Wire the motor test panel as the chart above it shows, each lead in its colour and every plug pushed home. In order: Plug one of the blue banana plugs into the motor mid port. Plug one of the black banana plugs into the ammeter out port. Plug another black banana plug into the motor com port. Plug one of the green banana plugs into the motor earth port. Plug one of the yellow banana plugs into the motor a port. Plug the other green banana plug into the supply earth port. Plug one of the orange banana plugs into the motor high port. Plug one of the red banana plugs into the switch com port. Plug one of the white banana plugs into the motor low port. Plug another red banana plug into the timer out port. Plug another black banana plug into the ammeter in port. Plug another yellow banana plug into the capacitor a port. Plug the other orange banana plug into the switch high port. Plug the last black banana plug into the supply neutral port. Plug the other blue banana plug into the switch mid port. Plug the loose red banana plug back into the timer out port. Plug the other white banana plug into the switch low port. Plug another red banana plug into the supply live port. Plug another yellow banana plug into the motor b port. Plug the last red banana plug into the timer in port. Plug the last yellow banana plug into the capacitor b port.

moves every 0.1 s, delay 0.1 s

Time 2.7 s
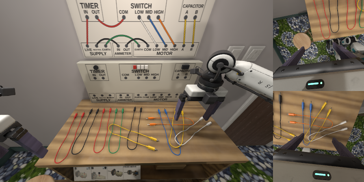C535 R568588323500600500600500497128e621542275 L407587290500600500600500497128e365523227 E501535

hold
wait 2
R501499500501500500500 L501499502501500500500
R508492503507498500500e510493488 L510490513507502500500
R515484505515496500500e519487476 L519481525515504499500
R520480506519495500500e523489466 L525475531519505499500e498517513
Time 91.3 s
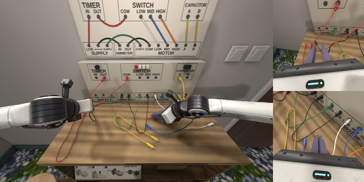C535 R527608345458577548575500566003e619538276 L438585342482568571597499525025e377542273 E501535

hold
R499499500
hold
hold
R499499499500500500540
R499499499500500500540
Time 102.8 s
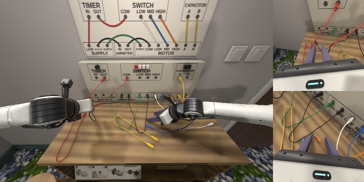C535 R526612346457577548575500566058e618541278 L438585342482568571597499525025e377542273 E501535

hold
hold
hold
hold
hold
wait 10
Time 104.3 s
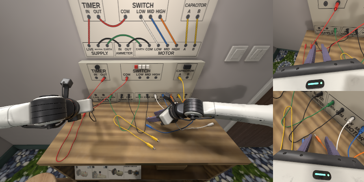C535 R526612346457577548575500566058e618541278 L438585342482568571597499525025e377542273 E501535

hold
hold
hold
hold
hold
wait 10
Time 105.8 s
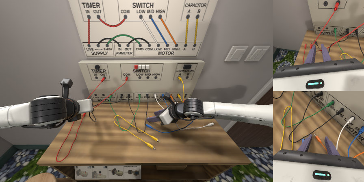C535 R526612346457577548575500566058e618541278 L438585342482568571597499525025e377542273 E501535

hold
hold
hold
hold
hold
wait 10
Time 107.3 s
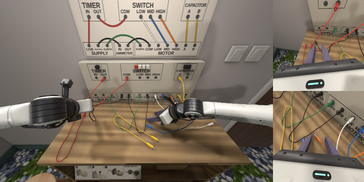C535 R526612346457577548575500566058e618541278 L438585342482568571597499525025e377542273 E501535

hold
hold
hold
hold
hold
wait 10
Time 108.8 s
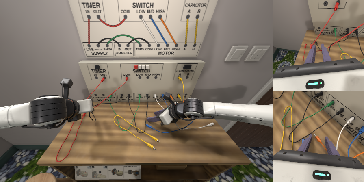C535 R526612346457577548575500566058e618541278 L438585342482568571597499525025e377542273 E501535

hold
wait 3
R499501500500500500460 L499500494493498500500e505493507
R499501500500500500460 L506491496491499499500e509487513
R499501500500500499460 L511483495491500499500
L512479493491500499500
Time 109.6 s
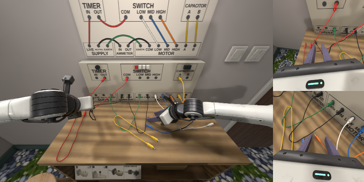C535 R526612347458577548575500566057e618541278 L440582341483573566597500524027e380538277 E501535

R498501500500500500500 L507477487493498499500
R501501502501501500480 L500478479494496499500
R500501499 L496481476495496499500
L495486478496496499500e498487496
L497492488e500489497
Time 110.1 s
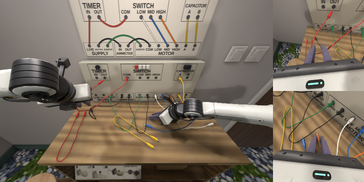C535 R526612347458576549575500566018e618541278 L442571331482580557596501528027e381531278 E501535

L499498497499499500500
hold
hold
R501501500
hold
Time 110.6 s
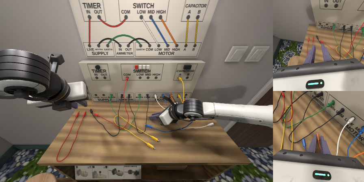C535 R526612346458576549575500566017e618541278 L441570330481581556596502529027e381530278 E501535

hold
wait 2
R501501500500500500492
R501501500500500500492
R500501500499500499492
hold
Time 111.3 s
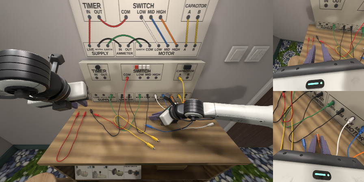C535 R526612346457576549575500566017e619541278 L441570330482581556596502529027e381530278 E501535

R500501500500500500494 L500500500
R500501500500500500494
R500501500500500500494
hold
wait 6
R510497490
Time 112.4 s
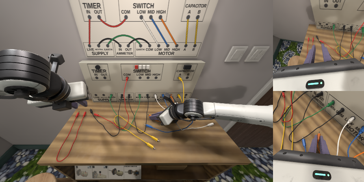C535 R526612346458576549575500566012e618541278 L441569330482581556596502529027e381530278 E501535

R519489481500503500500
R516470488500510500500
R509453502499518500500
R505445513499523499500e488475513
R503442521500524499500e480470520
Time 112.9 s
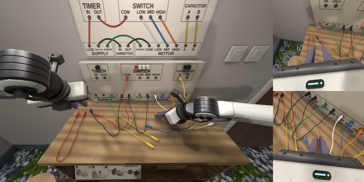C534 R533600342465576554584500554012e623537273 L441569330481581556596502529027e381530278 E501535

R501442530500525500500e471468525
R500444537500525500500e463468527
R499449540500524500500
R499456540501520500500
R499472537501512500500
